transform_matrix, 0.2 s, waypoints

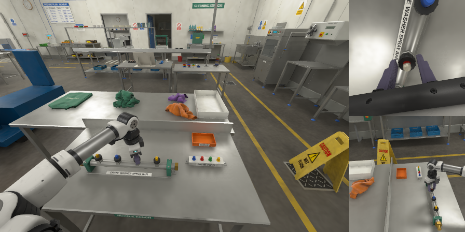R 668 219 102, 0 0 -100, 88 48 0, 39. Base. Camera 259 6 633, 83 5 -55, 6 -100 0
matrix: -0.477 0.879 -0.004 0.668 0.879 0.477 -0.001 0.219 0.001 -0.004 -1.000 0.102; gripper: 0.039
base: 0.000 0.000 0.000

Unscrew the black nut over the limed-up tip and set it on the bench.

matrix: 0.015 1.000 -0.004 0.668 1.000 -0.015 0.001 0.219 0.001 -0.004 -1.000 0.102
